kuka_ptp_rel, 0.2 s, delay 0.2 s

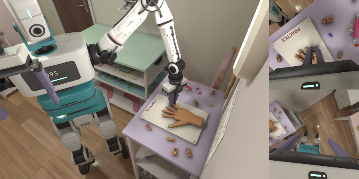R joints 151 9 -114 75 -30 99 -122, 372 -26 422, 0 0 -100, 0 -100 0, 128. L joints -13 137 -51 119 143 -22 166, 225 532 31, 1 0 -100, -23 97 0, 15. Torso joints 378. Base. Camera 751 183 739, -70 18 -69, 32 94 -9

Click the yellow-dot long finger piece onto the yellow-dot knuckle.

L: PTP_REL {A1 -0.01, A2 0.04, A3 0.02, A4 0.05, A5 -0.03, A6 0.04, A7 0.01}
L: GRIP(29.6)
